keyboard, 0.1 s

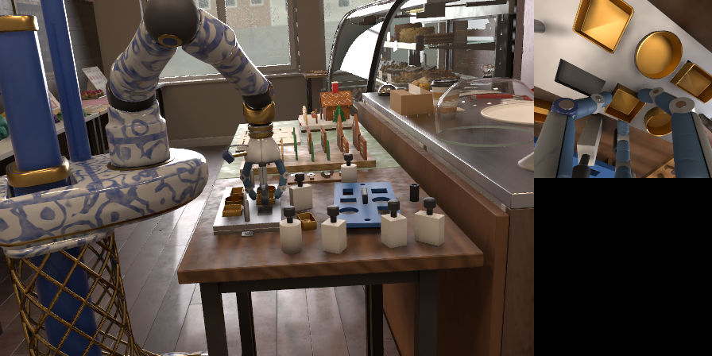R -31 373 1148, -1 100 2, 2 -2 100, 43, tips 0 -26 146, 28 16 147, -27 16 146. Base. Camera 411, -2 27 96, 100 7 0

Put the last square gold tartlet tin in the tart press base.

> f1 x15 thumb 0 -3 1 index 8 2 3 middle -7 3 3
